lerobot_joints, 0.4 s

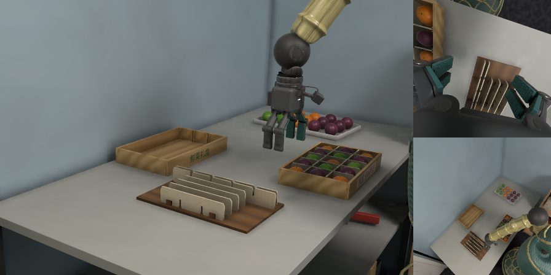R joints 165 -15 32 125 7 -34 42, 494 78 956, 0 0 -100, 24 97 0, 112. Torso joints 541. Base. Camera 255 1309 1321, 33 -90 -28, -94 -35 3
{"j1.pos": 165.1, "j2.pos": -14.9, "j3.pos": 31.8, "j4.pos": 125.1, "j5.pos": 7.5, "j6.pos": -34.4, "j7.pos": 42.5, "grip.pos": 100, "t1.pos": 541.4, "forward.pos": 0.0, "left.pos": 0.0, "turn_left.pos": 0.0}

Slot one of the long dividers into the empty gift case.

{"j1.pos": 162.7, "j2.pos": -14.2, "j3.pos": 33.4, "j4.pos": 125.9, "j5.pos": 3.3, "j6.pos": -31.7, "j7.pos": 47.3, "grip.pos": 65, "t1.pos": 541.2, "forward.pos": -0.2, "left.pos": 0.0, "turn_left.pos": 0.0}
